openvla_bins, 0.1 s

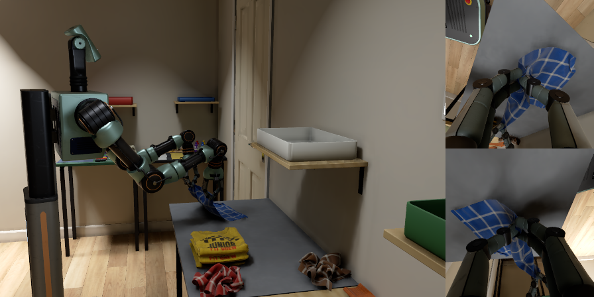R -53 212 1764, -12 92 37, -97 -2 -26, 0, tips 0 -10 144, 12 1 145, -12 1 147. L -153 177 1949, 10 99 -3, 75 -6 66, 0, tips 0 8 146, 12 -4 146, -12 -5 147. Base. Camera 1413, 1 -98 -18

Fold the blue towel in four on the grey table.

122 134 127 130 128 129 0 128 128 128 128 128 128 128 128 128 123 134 127 126 128 126 0 128 128 128 128 128 128 128 128 128 128 128 128
